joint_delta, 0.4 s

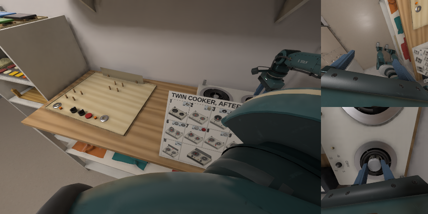R joints 66 99 -89 56 -73 73 -94, 216 -756 132, 1 1 -100, 75 -66 0, 37. L joints -4 133 35 104 139 -101 34, 328 296 493, 0 0 -100, 0 -100 0, 110. Torso joints 495. Base. Head -34 46. Camera 96 -46 564, 58 -39 -72, -56 -83 0

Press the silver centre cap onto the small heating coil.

R486479467447541475456491 B500500500
